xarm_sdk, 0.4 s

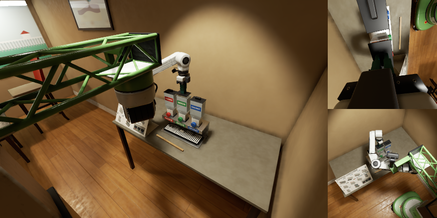R 823 108 408, 0 0 -100, -100 0 0, 13. Base. Camera 31 -394 890, 62 55 -55, 62 -78 -8
arm.set_servo_cartesian([823.2, 108.3, 407.7, -179.8, -0.1, -89.7])
arm.set_gripper_position(116)
base.move(0.0, 0.0, 0.0)

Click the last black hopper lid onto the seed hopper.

arm.set_servo_cartesian([824.3, 106.9, 398.5, -180.2, 0.2, -89.7])
arm.set_gripper_position(0)
base.move(-0.1, -0.1, 0.0)
